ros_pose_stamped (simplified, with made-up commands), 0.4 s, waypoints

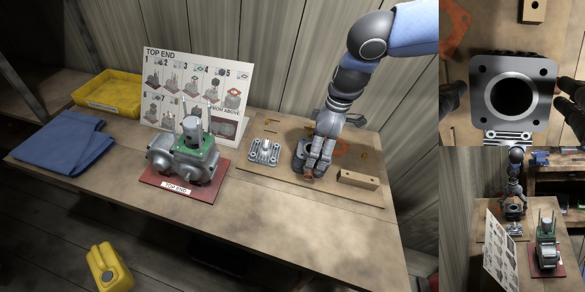R 645 -186 84, 0 1 -100, -99 13 0, 120, tips 0 -72 177, 15 70 178, -15 71 178. Base. Camera 134 11 606, 66 15 -74, 21 -98 0
pose: {position: {x: 0.6454, y: -0.1864, z: 0.0836}, orientation: {x: -0.659, y: 0.752, z: 0.003, w: 0.002}}
gripper: {position: 0.1201}
thumb: {thumb_x: 0.0000, thumb_y: -0.0721, thumb_z: 0.1767}
index: {index_x: 0.0152, index_y: 0.0705, index_z: 0.1784}
middle: {middle_x: -0.0152, middle_y: 0.0705, middle_z: 0.1784}
base: {forward: 0.0000, left: 0.0000, turn_left: 0.000}

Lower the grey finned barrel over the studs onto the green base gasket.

pose: {position: {x: 0.6451, y: -0.1866, z: 0.0803}, orientation: {x: -0.664, y: 0.748, z: 0.000, w: -0.001}}
gripper: {position: 0.1203}
thumb: {thumb_x: 0.0000, thumb_y: -0.0716, thumb_z: 0.1767}
index: {index_x: 0.0152, index_y: 0.0701, index_z: 0.1783}
middle: {middle_x: -0.0152, middle_y: 0.0701, middle_z: 0.1783}
base: {forward: 0.0000, left: 0.0005, turn_left: 0.000}
